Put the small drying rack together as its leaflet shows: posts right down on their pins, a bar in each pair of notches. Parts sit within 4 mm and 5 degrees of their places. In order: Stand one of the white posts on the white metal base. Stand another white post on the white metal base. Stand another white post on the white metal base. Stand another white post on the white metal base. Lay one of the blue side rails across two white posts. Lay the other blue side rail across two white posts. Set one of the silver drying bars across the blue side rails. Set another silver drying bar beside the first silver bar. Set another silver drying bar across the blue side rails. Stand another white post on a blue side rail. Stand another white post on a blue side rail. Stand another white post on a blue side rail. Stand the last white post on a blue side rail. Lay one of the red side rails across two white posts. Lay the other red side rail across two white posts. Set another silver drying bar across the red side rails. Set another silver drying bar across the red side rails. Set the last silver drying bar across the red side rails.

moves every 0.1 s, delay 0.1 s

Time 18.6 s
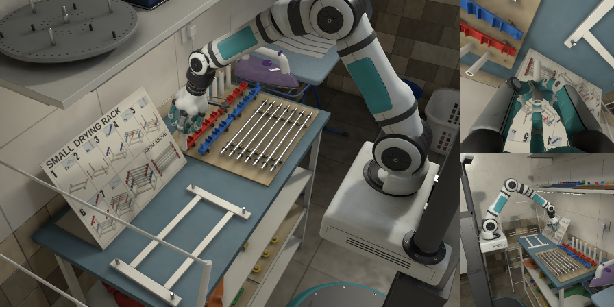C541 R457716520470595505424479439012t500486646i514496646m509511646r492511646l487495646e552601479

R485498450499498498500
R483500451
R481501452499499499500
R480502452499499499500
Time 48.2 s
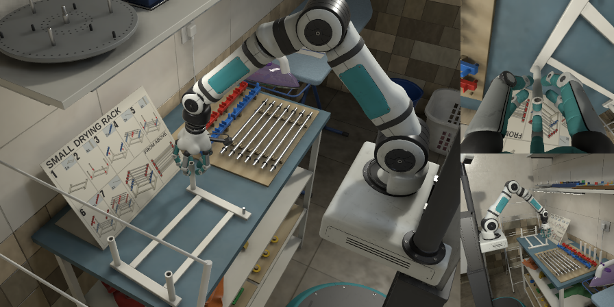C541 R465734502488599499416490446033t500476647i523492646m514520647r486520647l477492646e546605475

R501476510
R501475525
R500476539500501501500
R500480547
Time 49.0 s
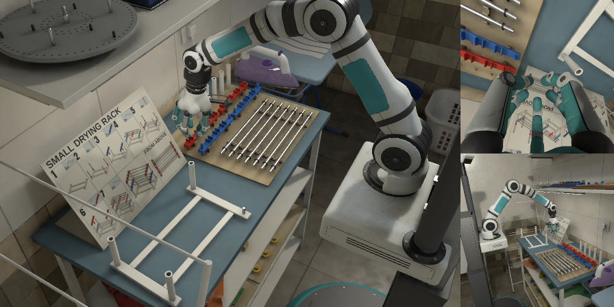C541 R464718531486599499415488449033t500476647i523492646m514520647r486520647l477492646e549607487

R501502552501501501500
R502504552501501501500
R502505551501501501500
R502505551501501501500
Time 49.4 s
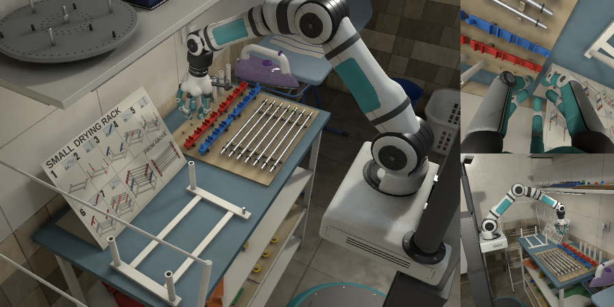C541 R465719554485599500415487449033t500476647i523492646m514520647r486520647l477492646e546616498

R502504551501501501500
R501504551501501501500
R501504550501501501500
R501505548501502502500
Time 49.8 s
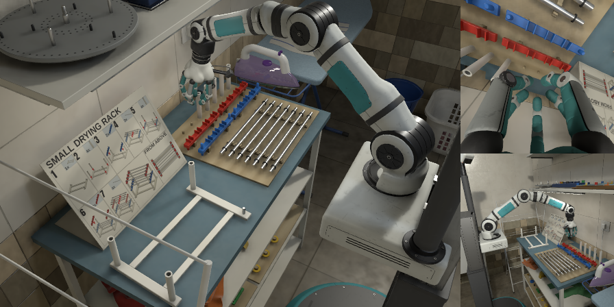C541 R465722577485599500414487451033t500476647i523492646m514520647r486520647l477492646e543630510

R501505543
R502508532
R502509521
R501505510
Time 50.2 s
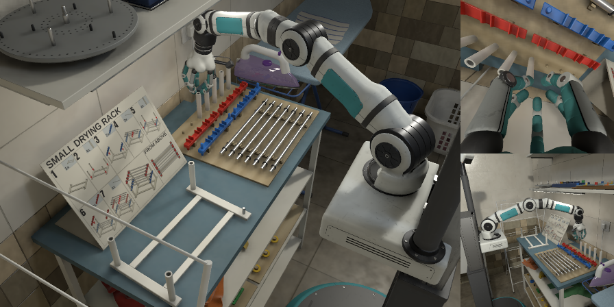C541 R465725594483599501414486452033t500476647i523492646m514520647r486520647l477492646e542645519

hold
hold
R501499499
R501501499501500500500
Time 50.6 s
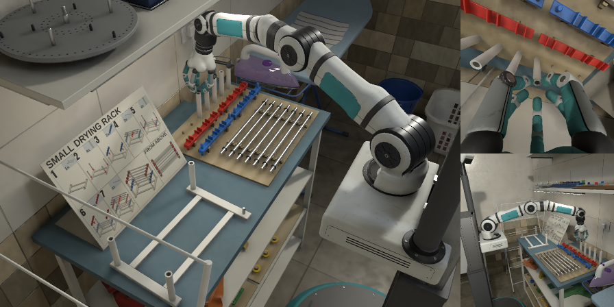C541 R465726596483599501414486452033t500476647i523492646m514520647r486520647l477492646e542646519

R500509499
R500517499501500501500
R501523499
R501524499t500502500i499501500m499498500r501498500l501501500
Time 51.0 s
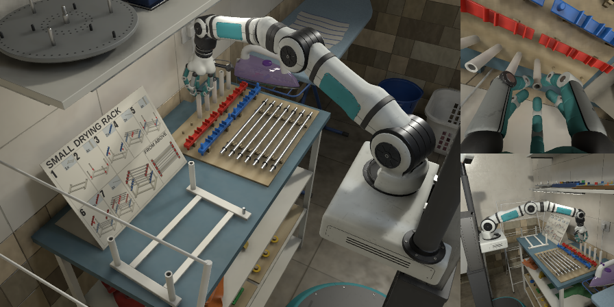C541 R465731596483598503414486452033t500476647i523492646m514520647r486520647l477492646e542647519

R501520499t500505500i496502500m497495500r503495500l504502500
R501514499t500505500
R501507499t500505500i495501500m497495500r504495500l505501500
Rt500505500i495501500m496495500r504495500l505501500
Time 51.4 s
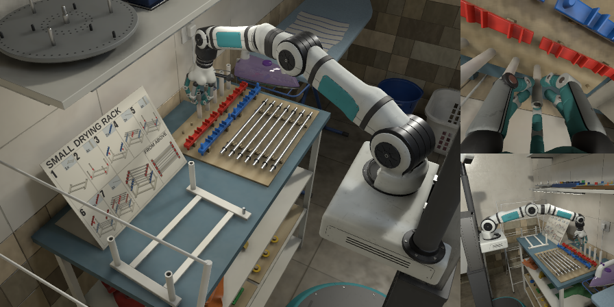C541 R465740596483598502414486452024t500480647i520494647m512516647r488516647l480494647e541651520

Rt500505500i495501500m496495500r504495500l505501500
Rt500505500i495502500m496495499r504495499l505502500
Rt500501500i495502500r504495499l505502500
Ri495502500m499499499r501499499l503501500
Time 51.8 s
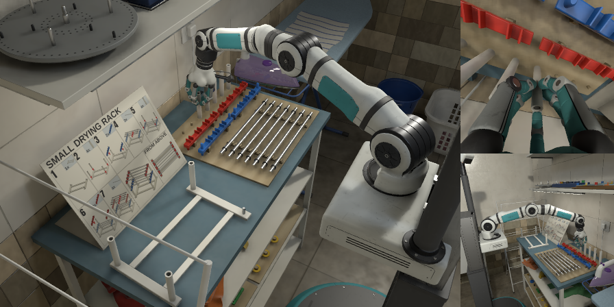C541 R465740596483598503414486452014t500484647i515495647m509512648r491512648l485495647e541651520

Rt500508496i492503495m494491494r506491494l509503495
Rt500514492i483505488m488484488r512484488l517506488
Rt500519488i477507482m484478482r516478482l524508482
R501499499t500518489i477507484r515479483l522507484
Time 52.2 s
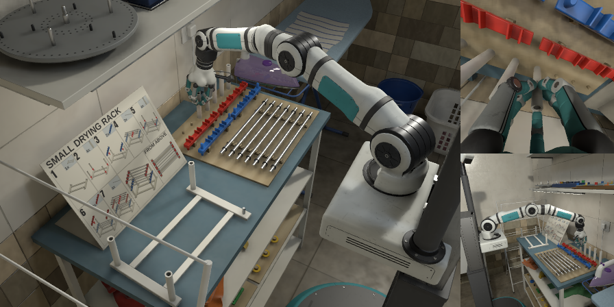C541 R465740596483598503414486452012t500486647i513496646m508511647r492511647l486495646e541651520

Rt500517490i478506485
Rm484480483l521508485
hold
hold
R501492499
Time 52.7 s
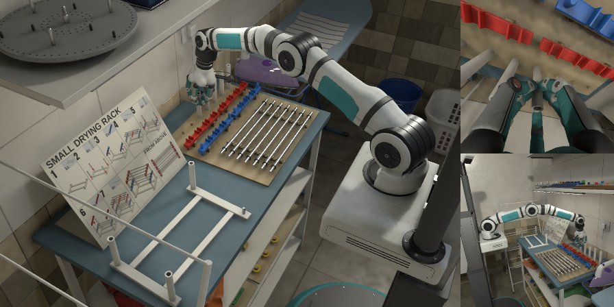C541 R465740596483598503414486452011t500486646i513497646m508511647r492511647l487495646e541651520

R501485498
R501481498
R502480495
R506479483
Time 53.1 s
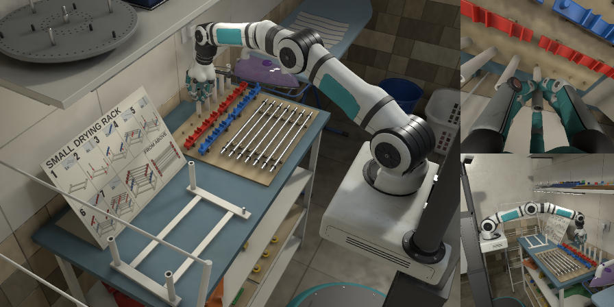C541 R465733595482598503414486452011t500486646i513497646m508511647r492511647l487495646e542646519

R510480468500500499500i478504485r516480483
R513481458
R514483454500499499500
R515485452
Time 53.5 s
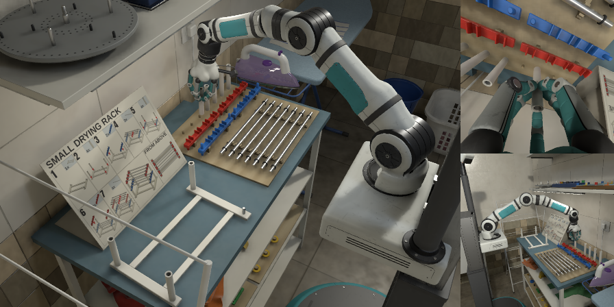C541 R470725578483599503414487451011t500486646i513496646m508511647r492511647l487495646e546624509

R516487452
R516489451499499499500m483481484l521509485
R516491451
R517494451499499499500
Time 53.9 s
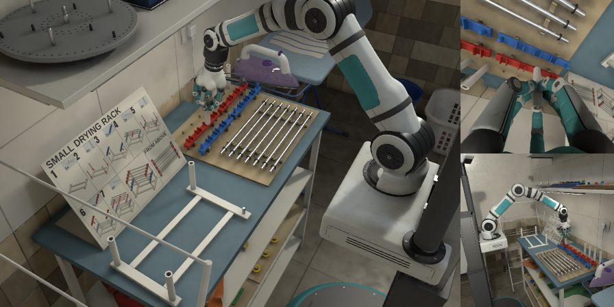C541 R476721557484599503414487450011t500486646i513496646m508511647r492511647l487496646e553609496

R517496451499499499500
R517498451
R518500451499499498500
R518502451
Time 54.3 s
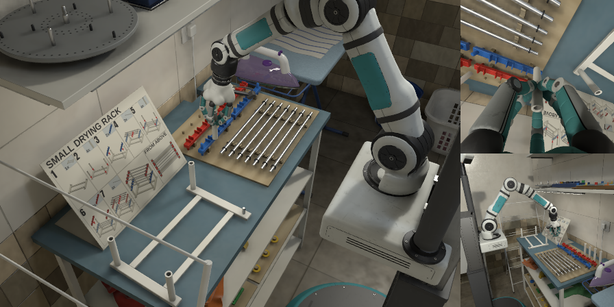C541 R484720535485599502415488449011t500486646i513496646m508511647r492511647l487496646e560599484

R518503451500499499500
R518504451500499499500
R518504452499499499500
R518506452
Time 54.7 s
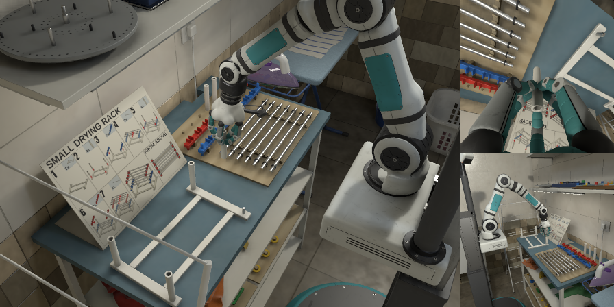C541 R491722513487599502415490448011t500486646i513496646m508511647r492511647l487496646e566593474

R518507452499499499500
R518507452
R518508453499499499500
R518509455499499499500t500516490m482481483l521508485
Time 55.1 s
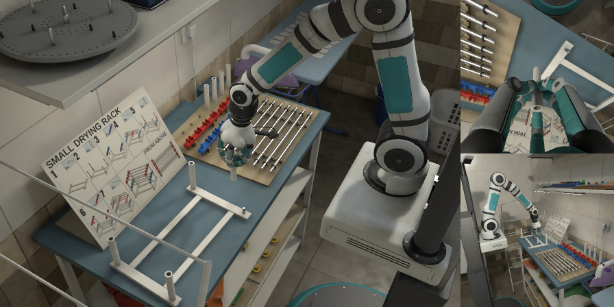C541 R498726492488599502416491447011t500486646i513496646m508511647r492511647l487496646e572590466

R516510458499499499500
R513510466
R510510476
R507507487
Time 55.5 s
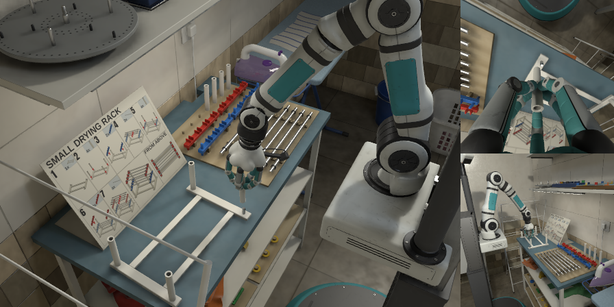C541 R504731476489599501416491446011t500486646i513496646m508511647r492511647l487496646e573589461

R503503496
hold
R501499500499499500500
hold
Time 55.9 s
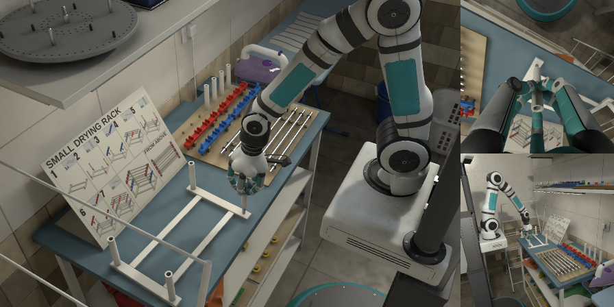C541 R504732475489599500416491446011t500486646i513496646m508511647r492511647l487496646e573589461

hold
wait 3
R502499502
hold
hold
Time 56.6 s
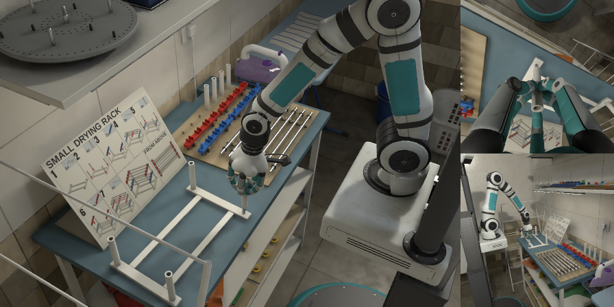C541 R504731475489599500416491446011t500486646i513496646m508511647r492511647l487496646e573589461

hold
R501502501500500502500i477503485r516480482
R501504502500500503500
R501505502
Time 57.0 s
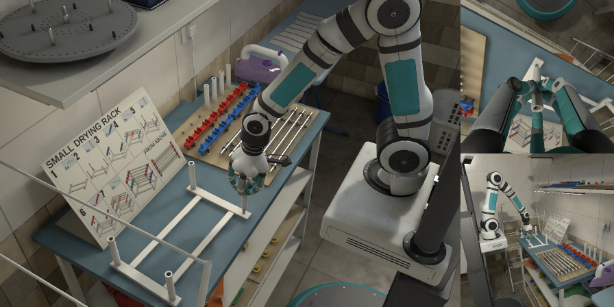C541 R504733476487599500417489446011t500486646i513496646m508511647r493511647l487496646e573589462

R501505501
R501507500500500501500
R501508500
R501509501
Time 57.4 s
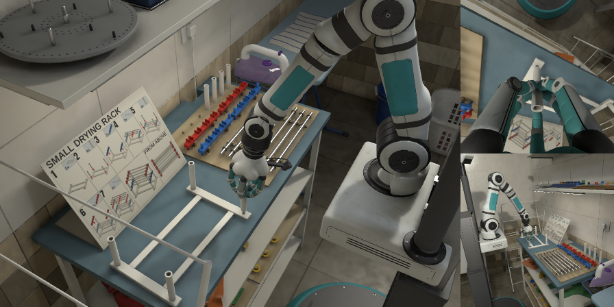C541 R504736476486599500417488446011t500486646i513496646m508511647r493511647l487496646e570590462

R501509501
R501508501
R501506500
hold
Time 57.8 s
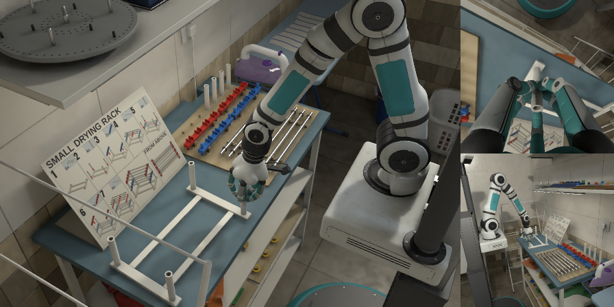C541 R504739476486599500417488446011t500486646i513496646m508511647r493510647l487496646e566592463

R502501501
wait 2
Rt500515491i484502491m485485487r513484487l515506491
Rt500503499i495499498m490492493r508491493l504502498
Rt500478507i529488508m510517506r489516506l471491508
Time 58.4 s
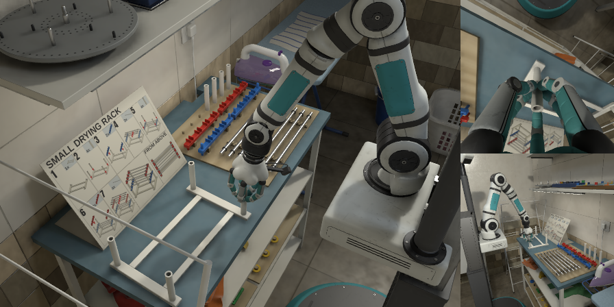C541 R504739476486599500417488446011t500486646i513496646m508511647r492511647l486496646e566592463

Rt500448507i573475500m531543506r469544506l427476500
Rt500431500i588472488m540553503r461554503l412471488
Rt500447495i569480482m537548496r464549496l431477482
Rt500473494i536490483m522529493r478529493
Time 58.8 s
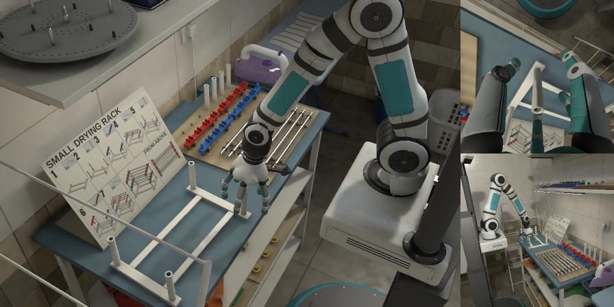C541 R504740476486599500417488446132t500422651i593469644m542558653r458558652l407470644e566592463

Rt500489496m511514494r489515494
Rt500494498i510497492l490497492
Ri508497493l492498493
Rt500498499
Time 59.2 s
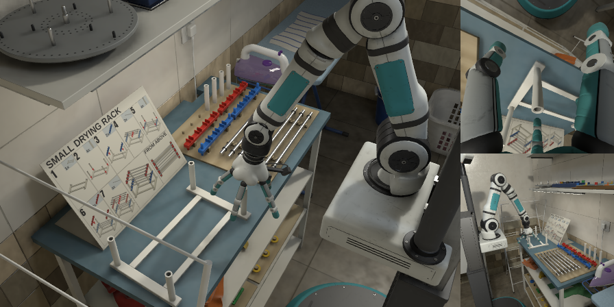C541 R504740476486599500417488446158t500410647i610464632m553572647r448573647l390464632e566592463

R501499500t500505500m499499500r501499500
R501494500t500509500m497496500r503496500l498499498
R501489501t500511500m495494500r505493500
R502487501t500510500m494492500r506491500
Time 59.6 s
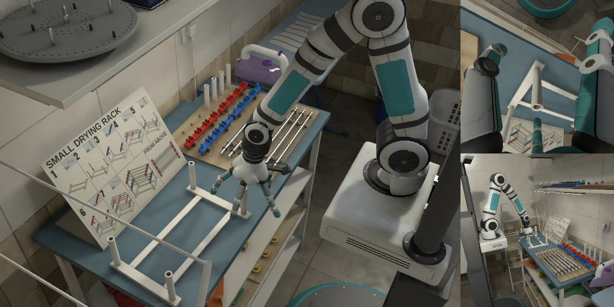C541 R504738476486599500417488446151t500418647i610464632m550568647r450569647l389464631e568591463

R502488500t500508500m494492500r506491500
R501488500t500506500m494491500r506491500
R501487501t500504500m494491500r506491500
R500484503500501500500t500504500m494491500r507491500
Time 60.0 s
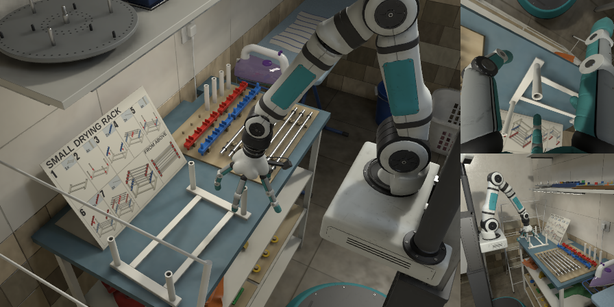C541 R504732476486599500417488446128t500427647i610464632m542558647r458558647l389464631e573589462

R499483506500502500500t500505500m494491500r507491500
R495484516499506499500t500507500m493492500r507491500
R491486526498510498500t500508500m493491500r507491500
R489489531498512498500t500508500m493491500r507490500
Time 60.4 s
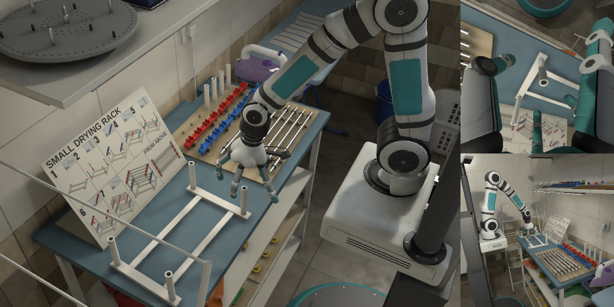C541 R502726482487599500412489454106t500434647i610464632m535548647r466547647l389464631e576589462

R489492532498513499500t500508500m493491500r507490500
R489493532499513499500t500508500m493491500r507490500
R490495533499512498500t500508500m493490500r507490500
R491497533499512498500t500509500m493490500r507490500
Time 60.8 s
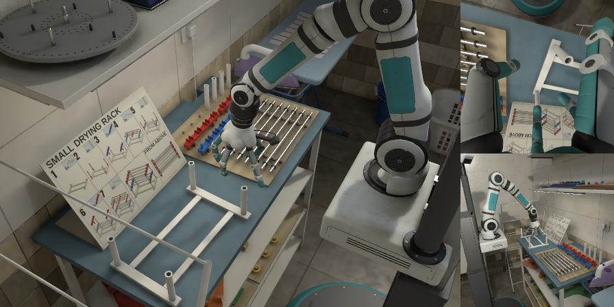C541 R497723496490599500405490472082t500444647i610464632m527538647r474536647l389464631e571590467

R491498534499512499500t500510500m493490500r507490500
R491500534499512499500t500511500m493490500r507490500
R492502535499513498500t500511499m493490499r507490499
R493504535500513498500t500511499m496495499r504495499
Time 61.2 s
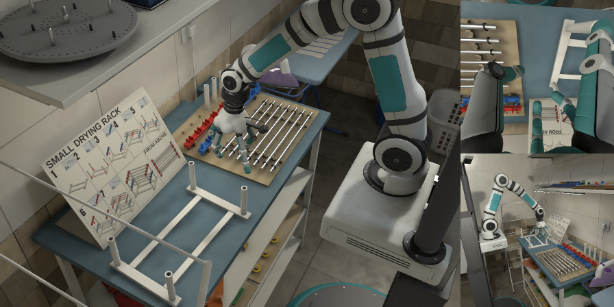C541 R492723511492600499401492491055t500457647i610464632m519526647r482525647l389464631e564594474

R493504535500512499500t500511500m496495500r503495500
R494505535500512499500t500511500m497496500
R494505535500512499500t500511500
R493506535500512499500t500504498i502500498m497496498r503496498
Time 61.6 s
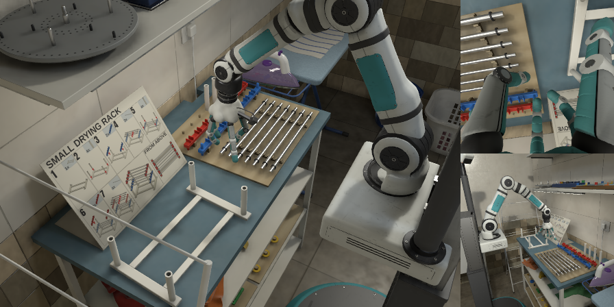C541 R489726527494600499401495509038t500470647i610464632m515521647r485520647l389464631e558599483

R493506535500512498500t500501500i503500497m500499500r501500500
R494505535500512498500t500502500
R493505535500512499500t500504499i503499497m499498499r502498499
R493506535500512499500t500510496i500499500m494493496r505493496l502501501
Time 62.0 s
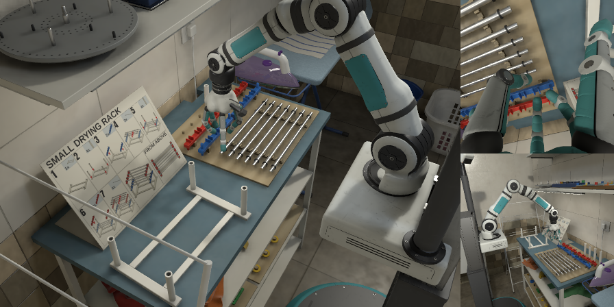C541 R486729543497600499404498528034t500474646i609465632m515520646r486519647l389464631e553607491

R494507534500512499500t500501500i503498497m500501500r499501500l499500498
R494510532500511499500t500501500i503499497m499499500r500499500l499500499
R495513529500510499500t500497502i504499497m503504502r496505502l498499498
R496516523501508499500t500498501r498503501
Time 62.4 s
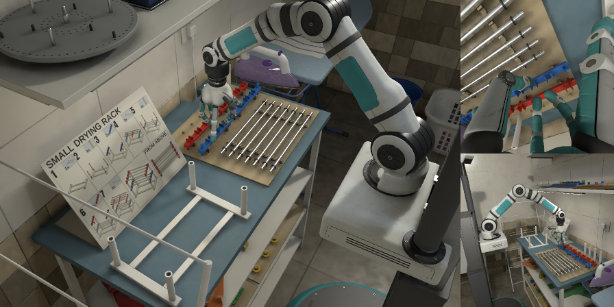C541 R483733557499600499410500544029t500477645i611464631m513518645r487518646l392465633e548616500

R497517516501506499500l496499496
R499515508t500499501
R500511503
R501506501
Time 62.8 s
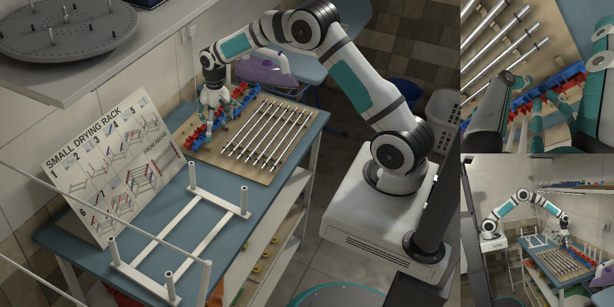C541 R482740562500600499412501548033t500475646i613463629m514520646r485520646l391465633e545622504

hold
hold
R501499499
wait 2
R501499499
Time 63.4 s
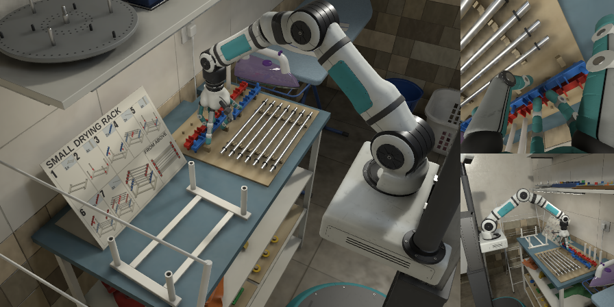C541 R482741561500600500412500548033t500475647i613463629m514520646r485520646l391465633e545622504

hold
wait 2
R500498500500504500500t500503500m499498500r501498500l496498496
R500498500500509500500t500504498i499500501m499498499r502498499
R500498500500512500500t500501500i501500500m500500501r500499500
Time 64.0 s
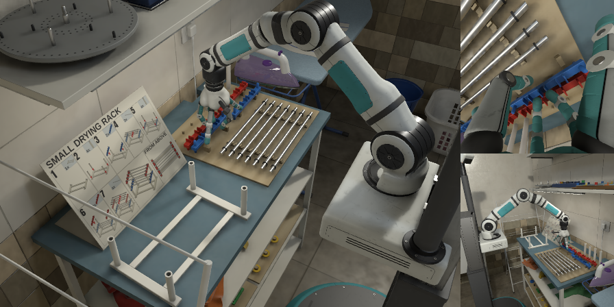C541 R481741561500600500416500554030t500477646i613463629m513519646r486519646l391464633e544622504

R499497501500515500500t500501500m500499500r500499500
R499497501500517500500t500507498i497501503m497495498r503495498l499500499
R499497501500517501500t500500501i499500501m499499500r500500501l497499497
R499497502500518501500t500502499m498498499r501499499
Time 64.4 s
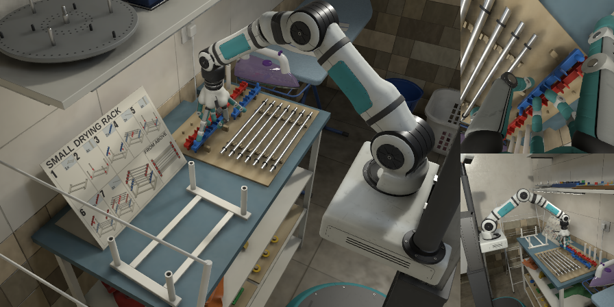C541 R480740562500600500431500573023t500481645i611464631m512516645r488516645l391464633e544622504

R499497502500518500500t500496501m501502501r499502501
R499497501500518500500t500498501i501500499r500501501
R499497501500517500500t500498501l496499496
R499497501500517500500
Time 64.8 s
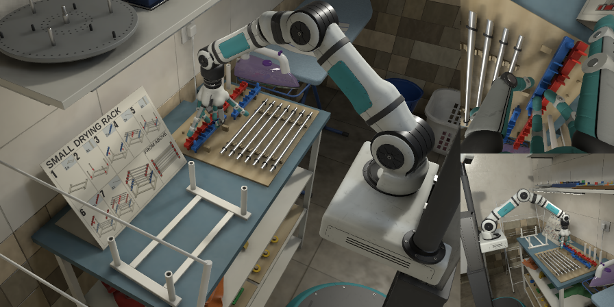C541 R480739563500600500454500589028t500478647i612464630m513518646r487518647l390464632e544623504

R499497501500518500500i502499498
R499497501500518500500
R499497502500518500500i502499498
R499497502500518500500
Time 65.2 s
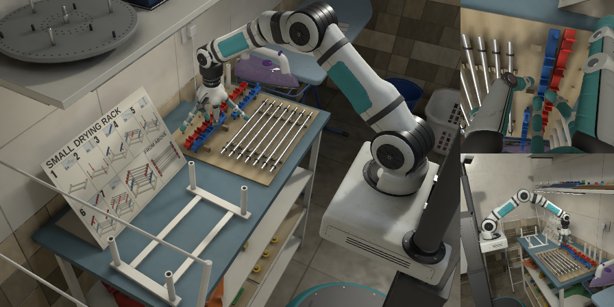C541 R479738563500600500480500598028t500478647i613463629m513518646r487518647l389464631e544623505

R500497501500517500500
R500497501500517500500
R499496501500518500500
R499497501500518500500
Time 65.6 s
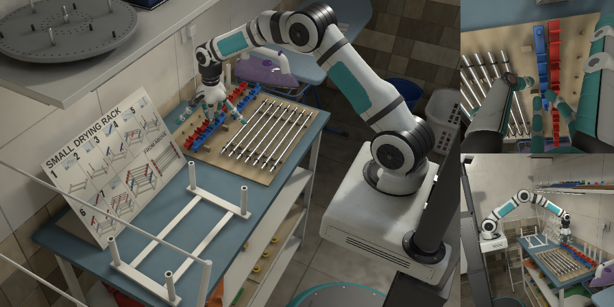C541 R478737564500600499507501600028t500478647i613463629m513518646r487518647l389464631e544623505

R499497501501518501500
R499497501501518500500
R499497501500517500500
R499498501500517500500
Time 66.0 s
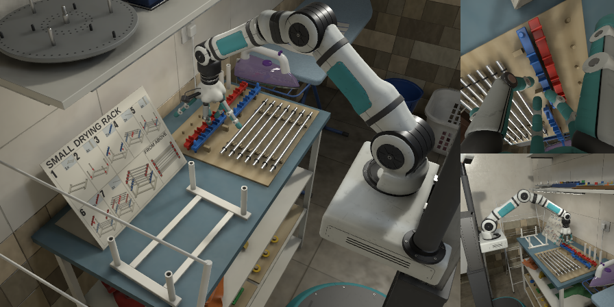C541 R477736565500600500534500594028t500478647i613463629m513518646r487518647l389464631e543624505

R499498502500518500500
R499499501500517500500
R499501501500515500500
R500504501500512501500
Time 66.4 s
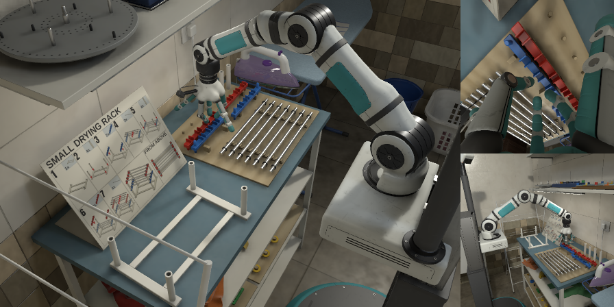C541 R476736565500600500557500582028t500478647i613463629m513518646r487518647l389464631e543625505

R500506500500508501500
R501504500500504500500
R501500500
hold
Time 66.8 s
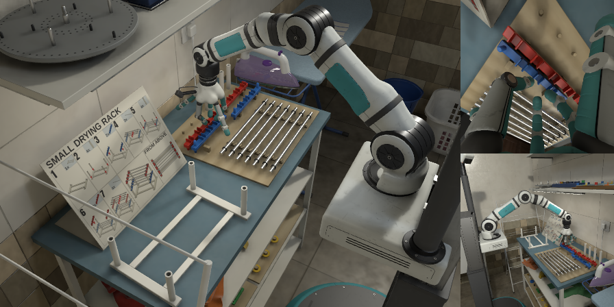C541 R476738566500600500563500578028t500478647i613463629m513518646r487518647l389464631e542626506

hold
R502506500
R502514501
R502518501
R501517501
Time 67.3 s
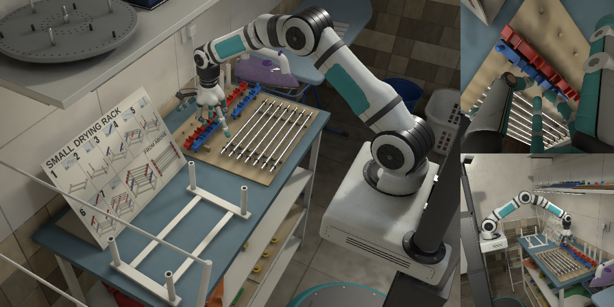C541 R476742566500600500563500578028t500478647i613463629m513518646r487518647l389464631e541628507

R501514500
R501512499
R501506499
hold
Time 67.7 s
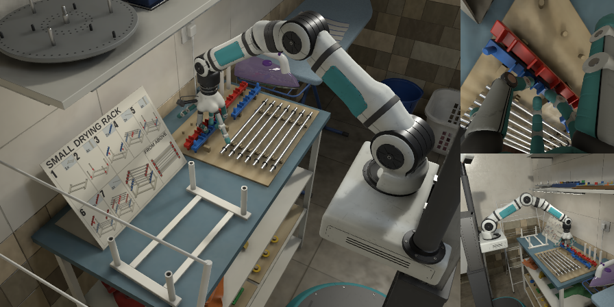C541 R476749566500600500563500578028t500478646i613463629m513518646r487518647l389464631e540631508

R501499500t500501500m500499501r501498500l498499498
Rt500505500m498497501r503495500
hold
Rt500505500m497495500r503495500
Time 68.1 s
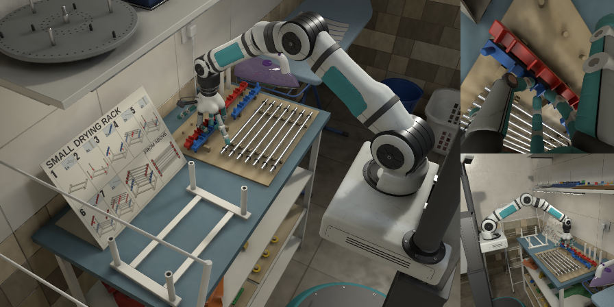C541 R476749566500600500563500578022t500481647i613463629m512516647r489515647l389464631e540631508

Rt500499500m497495500r504495500
Rm496495499r501499499
Rt500505498m498497498r503496497
Rt500512495i497501503m496495496r505494495l501501501
